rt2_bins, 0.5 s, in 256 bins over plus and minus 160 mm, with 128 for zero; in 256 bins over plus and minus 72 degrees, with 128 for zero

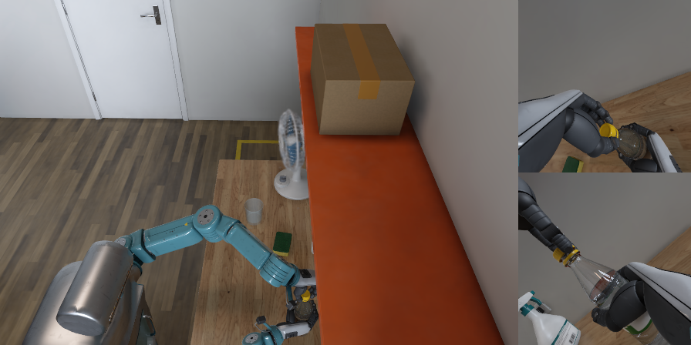R 662 163 110, 34 94 0, 94 -34 0, 19, tips 15 28 122, 21 64 124, 4 60 122. L 653 130 216, 0 0 -100, -87 -50 0, 23, tips 16 -25 124, 24 -61 125, 6 -65 125. Camera 532 -504 1324, -3 73 -68, 100 3 -1

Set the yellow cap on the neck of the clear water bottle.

0 128 128 128 128 128 128 245 128 128 128 128 128 128 128 128 128 125 127 128 128 128 52 232 128 128 128 128 128 128 128 128 128
